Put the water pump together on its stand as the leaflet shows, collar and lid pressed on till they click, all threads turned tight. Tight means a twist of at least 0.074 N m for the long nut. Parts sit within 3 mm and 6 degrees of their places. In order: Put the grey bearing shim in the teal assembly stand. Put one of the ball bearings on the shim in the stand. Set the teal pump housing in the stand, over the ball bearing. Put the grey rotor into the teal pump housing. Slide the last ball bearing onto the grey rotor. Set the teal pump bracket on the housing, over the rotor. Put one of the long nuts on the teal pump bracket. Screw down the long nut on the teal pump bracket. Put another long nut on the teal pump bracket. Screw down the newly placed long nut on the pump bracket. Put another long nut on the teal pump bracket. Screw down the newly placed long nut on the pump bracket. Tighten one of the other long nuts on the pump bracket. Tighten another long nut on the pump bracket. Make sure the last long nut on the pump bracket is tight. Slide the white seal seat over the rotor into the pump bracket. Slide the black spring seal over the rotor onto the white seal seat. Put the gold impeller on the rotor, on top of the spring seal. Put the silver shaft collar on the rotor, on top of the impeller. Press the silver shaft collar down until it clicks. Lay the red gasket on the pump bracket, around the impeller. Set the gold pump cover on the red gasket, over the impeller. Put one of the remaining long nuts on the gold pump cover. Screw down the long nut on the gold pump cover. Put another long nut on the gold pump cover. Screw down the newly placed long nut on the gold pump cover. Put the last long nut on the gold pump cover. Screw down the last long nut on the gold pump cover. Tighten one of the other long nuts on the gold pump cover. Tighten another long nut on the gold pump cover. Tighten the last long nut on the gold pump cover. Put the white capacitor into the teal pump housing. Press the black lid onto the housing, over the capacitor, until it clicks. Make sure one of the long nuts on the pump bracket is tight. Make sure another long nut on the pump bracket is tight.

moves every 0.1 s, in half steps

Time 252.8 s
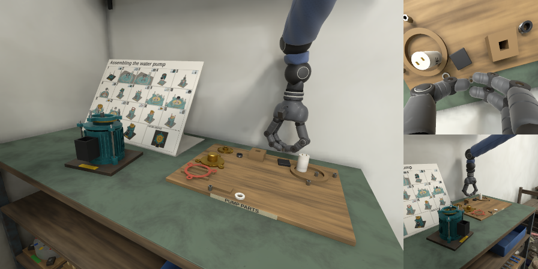C517 R576562413500600500433500574001t500487659i515513660m485508659e548422320

R470478495500486500500e499486504
R438460490500472500500e509464492
R410450488500458500500
R390450484499448502500
R379452485499442502500
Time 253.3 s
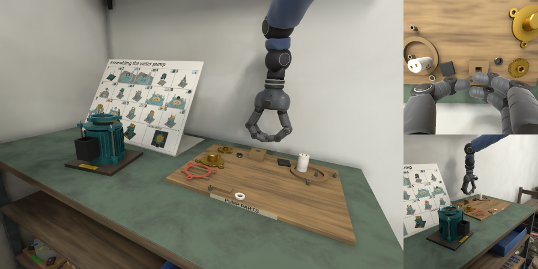C517 R555551411500600501411500546001t500487659i515513660m485508659e552412315

R375456486498442501500
R373460485498440501500e491464516
R373460485498440501500e487462521
R373460485498440501500e484466525
R373458485499440502500e482468526
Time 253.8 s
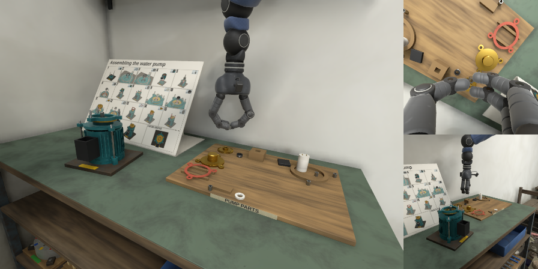C517 R521541407500600500400500492001t500487659i515513660m485508659e550400317

R371462485499438502500e475472534
R373462485498438501500e472472538
R373462485498440501500e466474544
R373462485498440501500e464474546
R370462487499440502500e461474547
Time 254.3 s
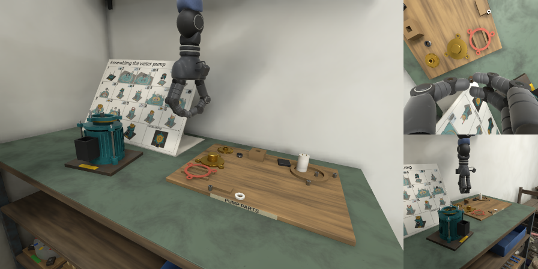C517 R487532404500600500421500438001t500487659i515513660m485508659e543391327

R370464487499440502500e456476550
R373464485498440501500e446474557
R373466485498440499500e444474556
R371464485500440500500e437474558
R371468485499440502500e435474556
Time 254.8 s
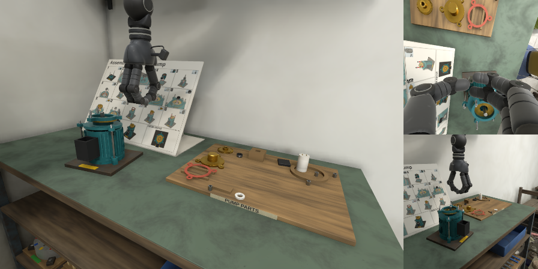C517 R452523400501600500467501405001t500487659i515513660m485508659e528383342

R373474485499438502500e429480558
R371484485498438501500e422486560
R369498486498438501500e412496564
R371516485500440500500e410508563
R383538486500446500500e413526560
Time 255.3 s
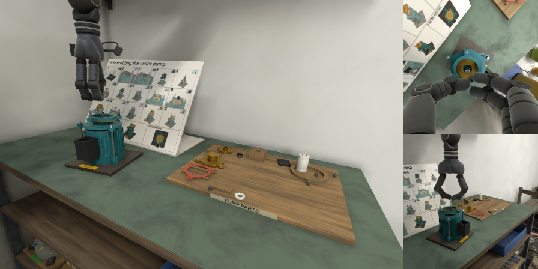C517 R418523397501600500524500403001t500487659i515513660m485508659e504379360

R400556487499452502500e422538552
R432558490499468502500e446542536
R462546495502482501500e471536521
R485526495e489524509
hold
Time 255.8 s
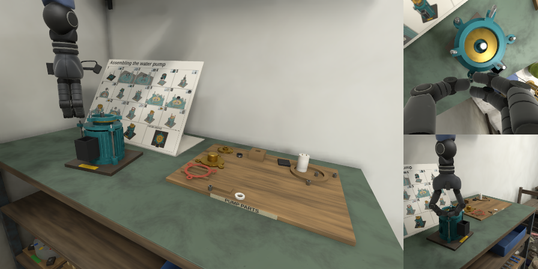C517 R405535395501600500545499411001t500487659i515513660m485508659e489387369

hold
hold
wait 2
R498498499
R498500499
hold
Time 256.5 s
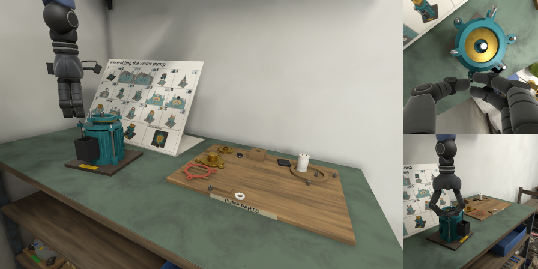C517 R405535395500600500544500410001t500487659i515513660m485508659e489388369

hold
hold
R497502497
R497506497
R497506497
R497504497
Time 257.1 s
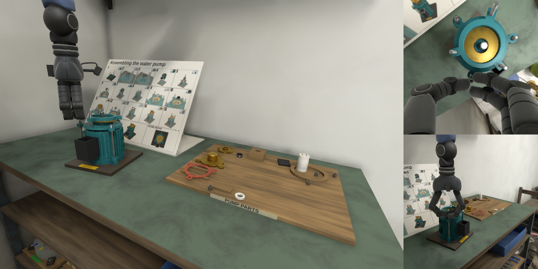C517 R405537395500600500544500410001t500487659i515513660m485508659e489389369

R497502497
R499500496
R501500498
hold
R498498501
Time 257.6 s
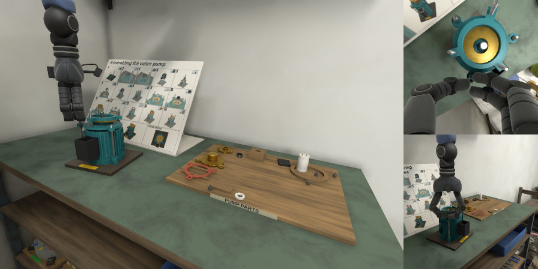C517 R405537395500600500544500410001t500487659i515513660m485508659e489389369

R498498501i500496498
R496500501
R494500498
R497500497
R499504496
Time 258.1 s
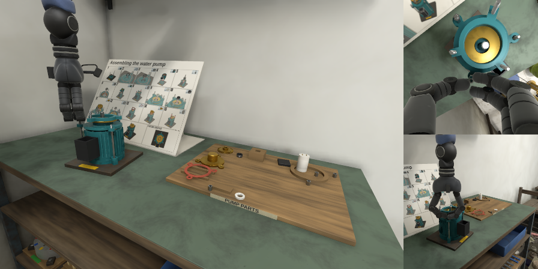C517 R405538395500600500544500410001t500487659i515512660m485508659e489390370

R499506498
R498508499
R496508499
R496506499500504500500
R498502501500524500500t500501500i500497500
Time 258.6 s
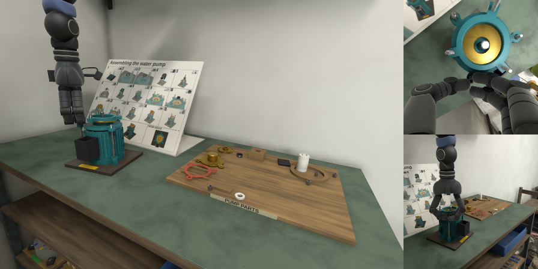C517 R405540395500600500543500410000t500487658i515512659m485508659e489392370

R497498503500548500500
R497498503500572500500i500497499e514526496
R497498503500582500500t500501499
R497498503500572500500i500496498
R495498503500554500500
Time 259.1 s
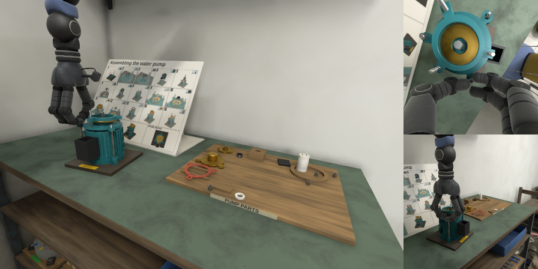C517 R405540396500600499484499401000t500487659i515512660m485508659e493398369

R496498501501528498500
hold
hold
R498498499500500500500
hold
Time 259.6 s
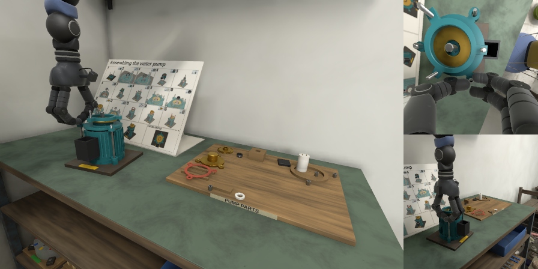C517 R405540396500600500471500404000t500487658i515512660m485508659e493400368

Ri500497499
R496496499500498500500t500501500i500499500
R496496499500496500500t500499500i500501500m500501500
Rt500498500i500502500m500503500
R498498499500494500500t500496500i500503500m500504500
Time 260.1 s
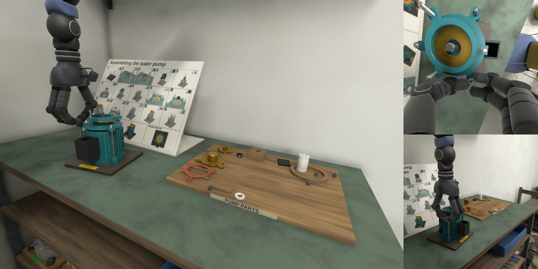C517 R405540396500600499473499404003t500486659i515514661m485509659e493399368

R502500499500478500500t500495500i500504500m500505500e500490500
R507500498500462500500i500505500m500506501
R509500497500456500500i500504500m500505501
R507502496501462498500i500501500
R501500511502478499500i500499499
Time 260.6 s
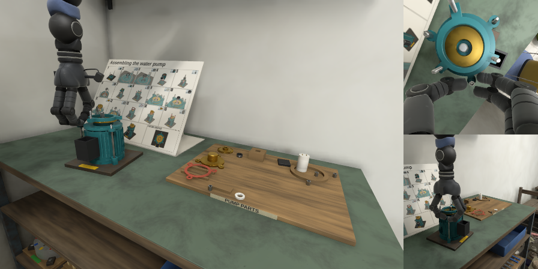C517 R406541396500600499503499400015t500481659i515521661m485516660e492396369

R496500522500492500500i500497498m500501500
R490500512i500493497
R487500496i500490497
R478498491i500489496
R468496497i500490496
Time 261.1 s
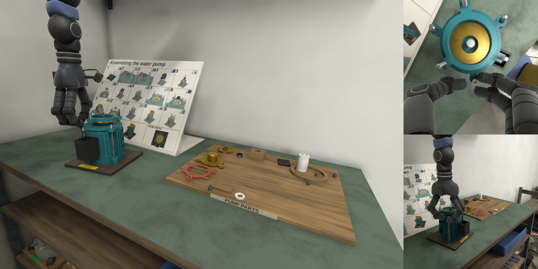C517 R404541397500600499506499400016t500481659i515522662m485517660e490397370

R467496511i500490496e474500511
R475498515i500490496
R500498477i500487495
R526496439i500487494
R530496457
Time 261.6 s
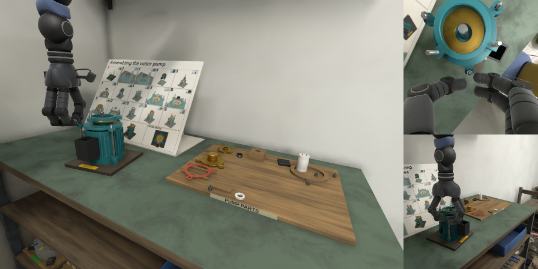C517 R402541393500600499506499400011t500481659i515512658m485517660e490397370

R515496500i500502501
R513498520i500506503
R523498521i500507503
R529498509t500498501
R523500499
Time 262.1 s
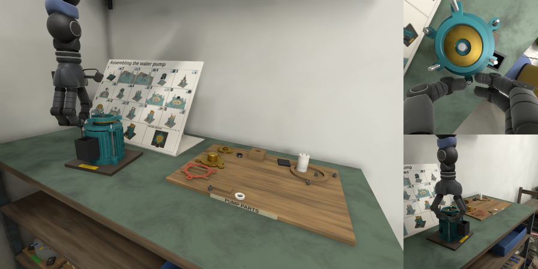C517 R407541395500600499507499400014t500480659i515516660m485517660e494396368

R502500515e495498503
R480500534
R471498521
R472498496t500501500i500501501
R472498488
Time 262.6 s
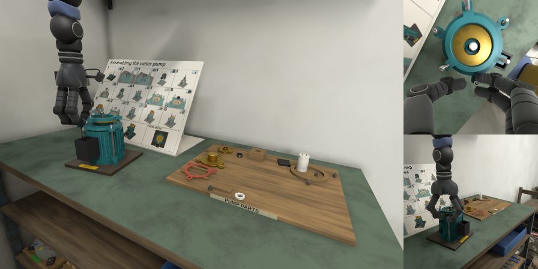C517 R405541398500600499506499400015t500481659i515519660m485518660e490396369

R468498497502500501500
R469500512
R477500514i500496500
R501500475
R526500435i500496500
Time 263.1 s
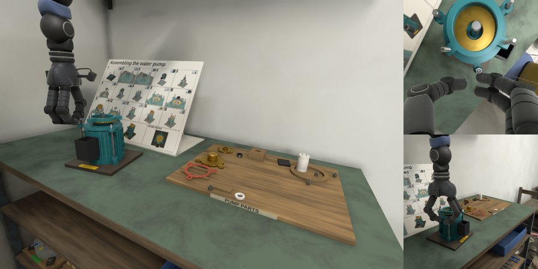C517 R400541397500600500506500400014t500481659i515517660m485518660e487397371

R526498454i500498500
R515496500i500500499e507496496
R512498522
R523498521i500501500
R529498509t500498500
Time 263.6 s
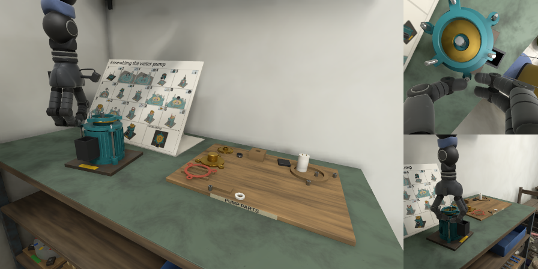C517 R405541394500600500507500400013t500481659i515516660m485518660e492396369

R525498499
R508498502i500501500
R488498511
R482498511
Rt500501500
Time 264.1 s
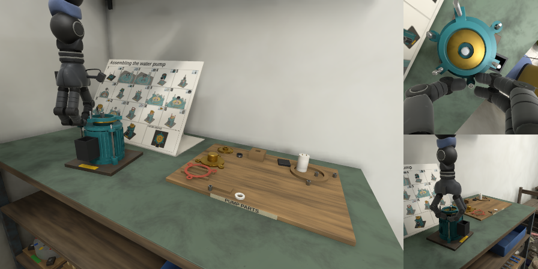C517 R408541396500600500506500400015t500480659i515517660m485518660e493396368

hold
R501498498
hold
R499498498
hold
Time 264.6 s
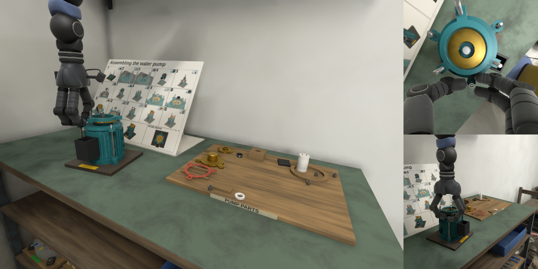C517 R407541396500600500506500400014t500481659i515517660m485518660e493396368

R497498497
hold
Ri500501501
R499498498
hold
R496498505
R492500519
R487500515
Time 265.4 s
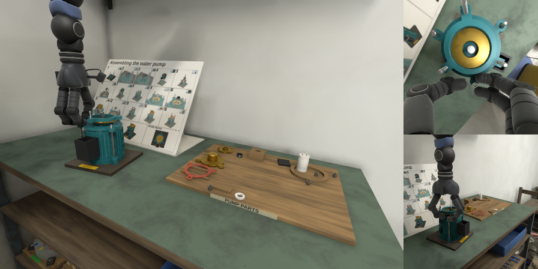C517 R407541398500600500506500400014t500481659i515518660m485518660e492396369

R482500497
R477500487i500500501
R469498491
R466498502
R470500518
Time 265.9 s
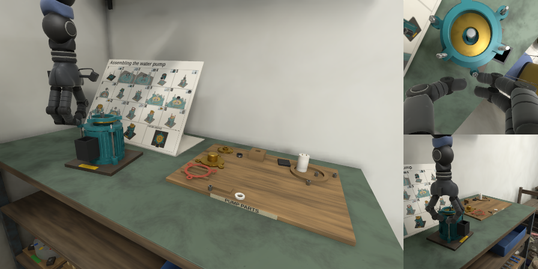C517 R401541398500600500506500400015t500481659i515520661m485518660e488397371

R488502499
R515500448i500496499e531498486
R529500438e539496482
R521498479
R512496516i500501500
